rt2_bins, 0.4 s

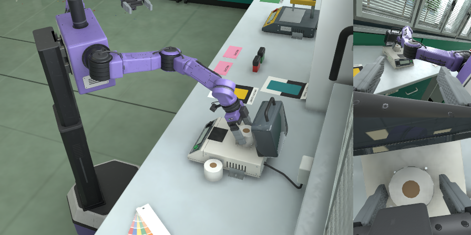R 513 -656 124, 31 -28 -91, -68 -74 0, 94. L 342 66 389, 11 -99 -7, -99 -12 11, 94. Camera -113 -1743 1230, 24 74 -63, 93 -36 -7

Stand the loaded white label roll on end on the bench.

0 128 127 126 127 127 128 92 128 128 128 128 128 128 0
